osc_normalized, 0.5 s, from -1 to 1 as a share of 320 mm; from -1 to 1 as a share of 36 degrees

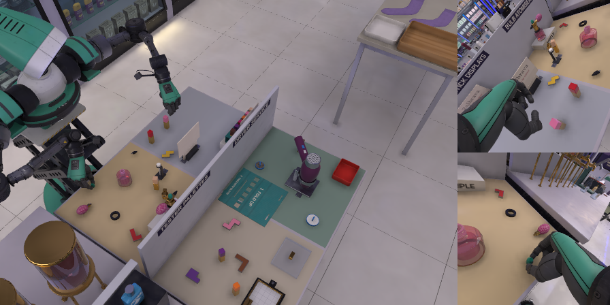R 391 -158 18, 22 12 -97, 49 -87 0, 4, tips 16 33 124, 16 59 125, 7 45 63, -10 43 57, -22 42 51. L 472 270 134, 0 0 -100, -87 50 0, 8, tips 17 -30 106, 18 -63 107, 6 -44 74, -10 -40 66, -21 -39 59. Base. Camera 1331 -665 1397, -31 55 -78, 84 53 3

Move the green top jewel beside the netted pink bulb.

[0.001, 0.000, -0.008, 0.000, 0.000, 0.000, 0.99, -0.001, 0.006, 0.000, 0.000, -0.004, -0.003, 0.000, 0.000, 0.000, 0.000, 0.000, 0.000, 0.000, 0.000, 0.000, 0.000, 0.000, 0.000, 0.000, 0.000, 0.000, 0.83, 0.000, 0.000, 0.000, 0.000, 0.000, 0.000, 0.000, 0.000, 0.000, 0.000, 0.000, 0.000, 0.000, 0.000, 0.000, 0.000, 0.000, 0.000]
